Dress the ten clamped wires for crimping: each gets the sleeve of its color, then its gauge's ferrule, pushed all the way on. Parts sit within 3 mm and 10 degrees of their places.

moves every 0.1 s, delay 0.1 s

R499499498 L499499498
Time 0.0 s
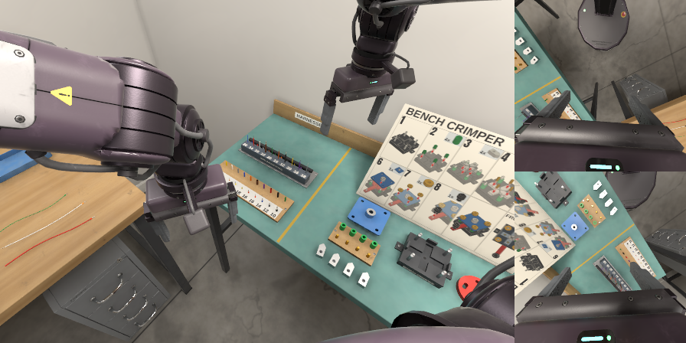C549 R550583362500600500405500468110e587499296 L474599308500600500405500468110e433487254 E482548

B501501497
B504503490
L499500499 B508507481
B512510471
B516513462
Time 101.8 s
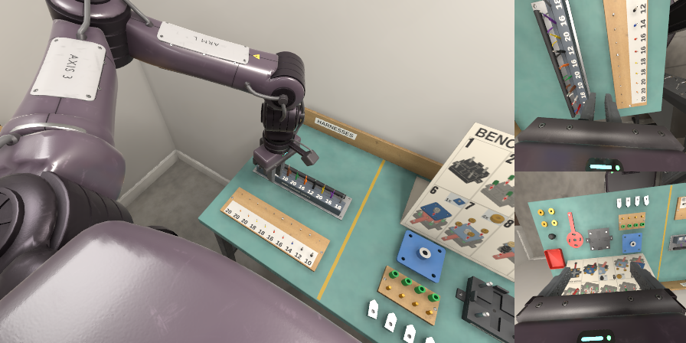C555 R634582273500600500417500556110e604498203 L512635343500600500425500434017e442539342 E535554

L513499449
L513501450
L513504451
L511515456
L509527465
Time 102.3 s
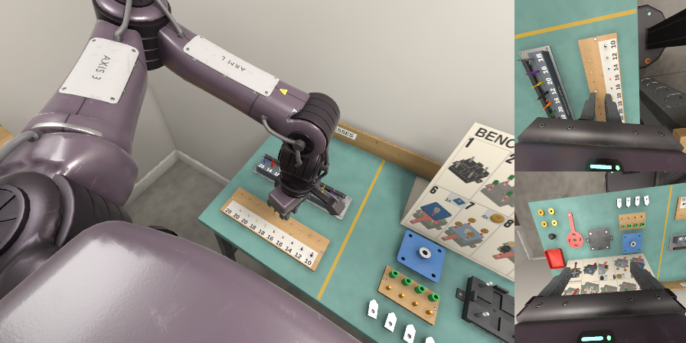C555 R634582273500600500417500556110e604498203 L520638314500600500425500434017e459541344 E535554

L505538479
L501541492e515521499
L498531498
L498517500
L498508499
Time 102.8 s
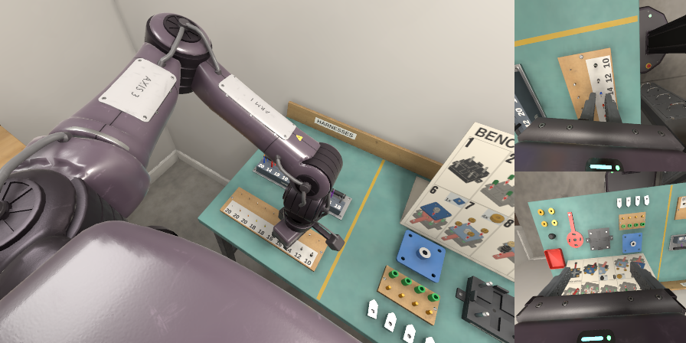C555 R634582273500600500417500556110e604498203 L522655308500600500425500434017e467550343 E535554

L499504499
L499502500
L499501500
hold
L499500500
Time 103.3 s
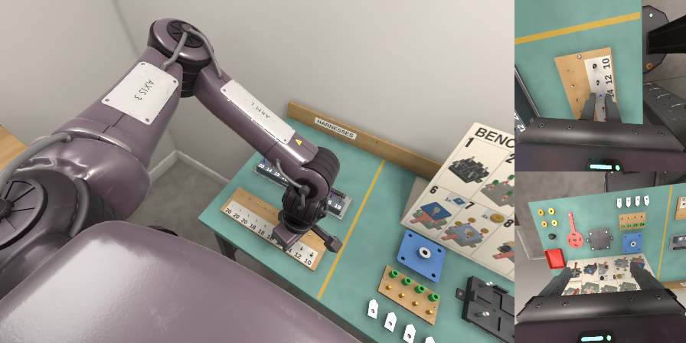C555 R634582273500600500417500556110e604498203 L522657308500600500425500434017e467552343 E535554

hold
hold
L499499499500500500483
hold
hold
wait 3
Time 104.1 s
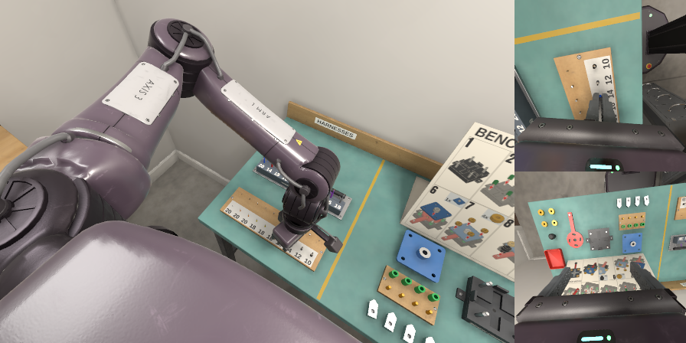C555 R634582273500600500417500556110e604498203 L522657308500600500425500434004e468552343 E535554

hold
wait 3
L498500501
hold
hold
L498496501
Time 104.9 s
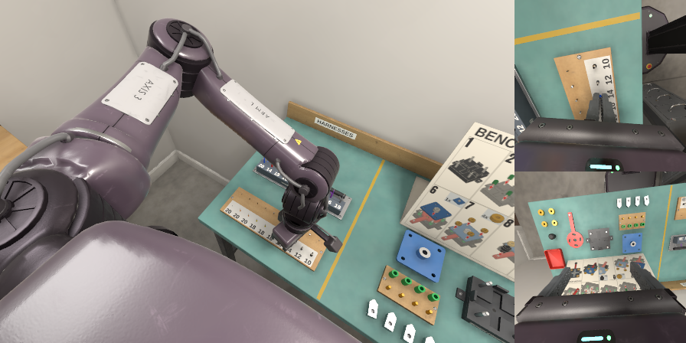C555 R634582273500600500417500556110e604498203 L522657308500600500425500434004e467552344 E535554

L498489501
L499475502
L498463503
L495458512
L493460524
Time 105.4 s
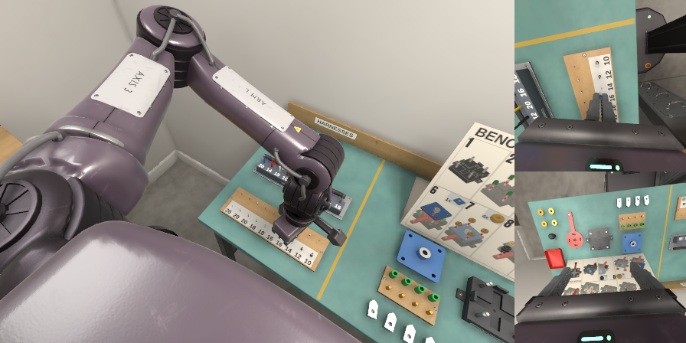C555 R634582273500600500417500556110e604498203 L521644310500600500425500434004e462544344 E535554

L491472537
L490486546
L489495550
L489499550
L489500550e488495498
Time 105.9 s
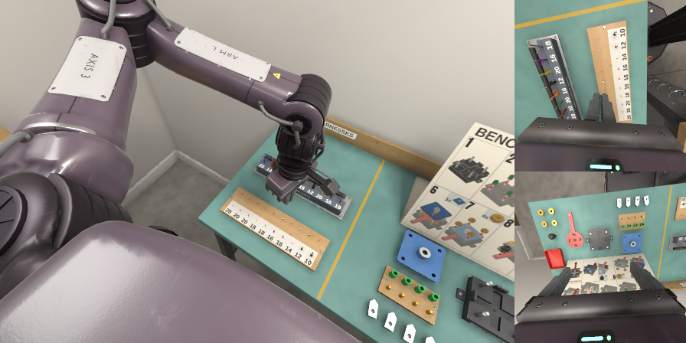C555 R634582273500600500417500556110e604498203 L517634333500600500425500434004e448539343 E535554

L489499549e491497499
L490499548e495500499
L490500547e499501500
L491499541e501499500
L493499531
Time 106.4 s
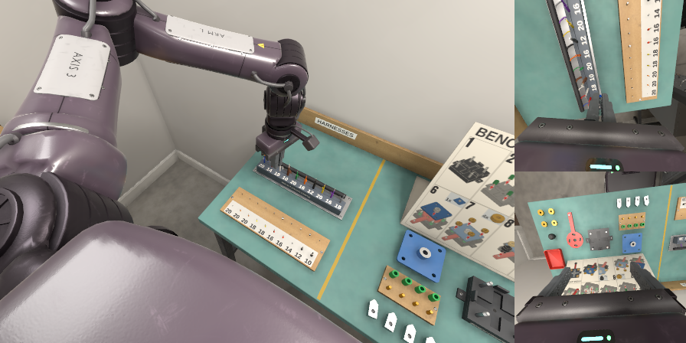C555 R634582272500600500417500556110e604498203 L512634357500600500425500434004e444538342 E535554

L495502517
L498503505
L499504500
L500505499
L500504499
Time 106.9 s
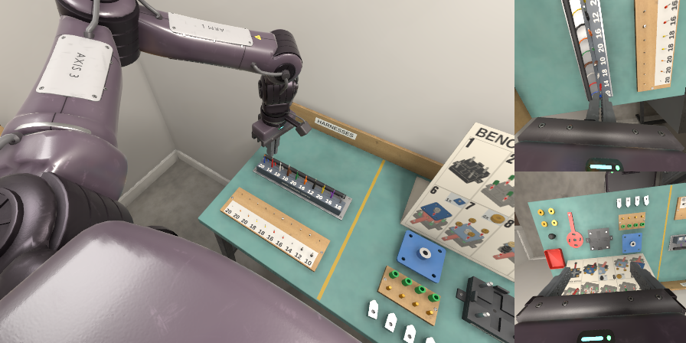C555 R634582272500600500417500556110e604498203 L510636366500600500425500434004e445539342 E535554

L499503499
hold
hold
hold
hold
hold
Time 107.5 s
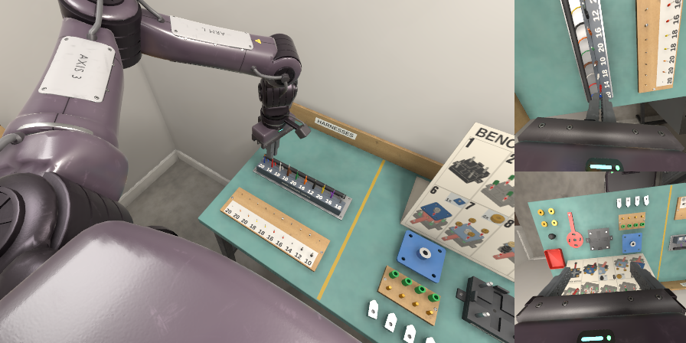C555 R634582272500600500417500556110e604498203 L510637366500600500425500434004e445539342 E535554

L500499498
hold
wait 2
L499501499
L499503499
L499504499
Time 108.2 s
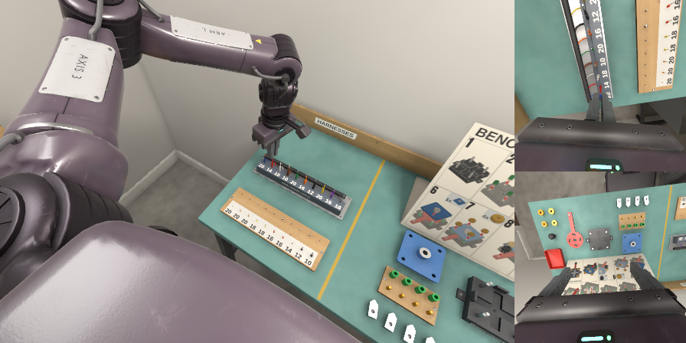C555 R634582272500600500417500556110e604498203 L510638366500600500425500434004e445539343 E535554

L499504499
hold
L499500499
hold
hold
L499502499
